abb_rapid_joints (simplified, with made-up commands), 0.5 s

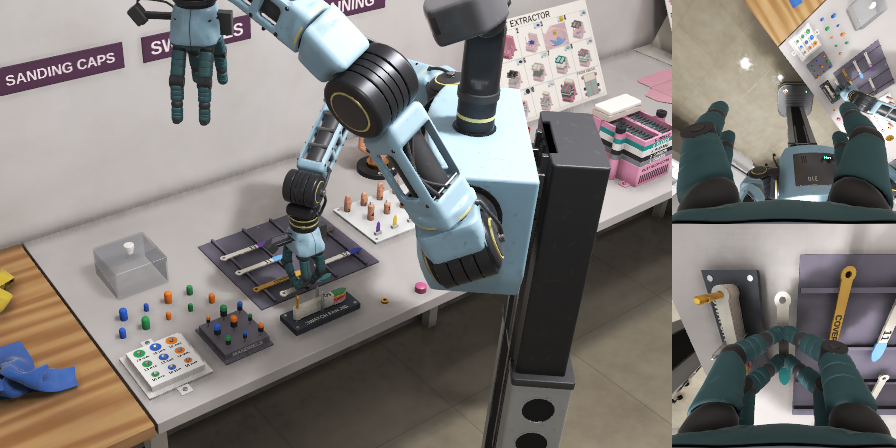R joints 81 57 -118 122 -115 64 -59, 342 -207 50, -1 0 -100, 65 -76 0, 0, tips 19 -6 131, 19 5 131, -19 5 131, -19 -6 131. L joints 154 6 -139 47 -23 115 -64, 454 141 624, 0 0 -100, 0 -100 0, 112, tips 19 66 131, 19 -66 131, -19 -66 131, -19 66 131. Torso joints 772. Base. Camera 187 1280 1168, 5 -84 -55, -100 -8 3
T_ROB_R: MoveAbsJ [80.9,57.3,-117.6,122.4,-114.9,64.0,-58.7], v10, fine, tool0;
T_ROB_R: g_MoveTo 0.0;
T_ROB_R: Set_thumb [18.5,-6.1,130.5];
T_ROB_R: Set_index [18.6,5.0,130.8];
T_ROB_R: Set_middle [-18.6,5.4,130.8];
T_ROB_R: Set_ring [-18.6,-5.7,131.0];
T_ROB_L: MoveAbsJ [154.3,6.4,-138.9,46.9,-23.5,114.9,-63.8], v10, fine, tool0;
T_ROB_L: g_MoveTo 111.7;
T_ROB_L: Set_thumb [18.6,66.1,131.1];
T_ROB_L: Set_index [18.6,-66.1,131.0];
T_ROB_L: Set_middle [-18.6,-66.1,131.0];
T_ROB_L: Set_ring [-18.6,66.1,131.0];
Set_torso [771.8];
Set_base [0.0,0.0,0.0];

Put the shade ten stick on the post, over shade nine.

T_ROB_R: MoveAbsJ [84.5,52.7,-111.6,123.3,-97.0,72.8,-59.8], v150, fine, tool0;
T_ROB_R: Set_thumb [18.5,19.8,113.5];
T_ROB_R: Set_index [18.6,-30.9,101.1];
T_ROB_R: Set_middle [-18.6,-30.5,101.8];
T_ROB_R: Set_ring [-18.6,30.9,101.3];
T_ROB_L: MoveAbsJ [154.2,6.4,-138.9,46.9,-23.5,114.9,-63.8], v10, fine, tool0;
Set_base [-0.1,0.0,0.0];
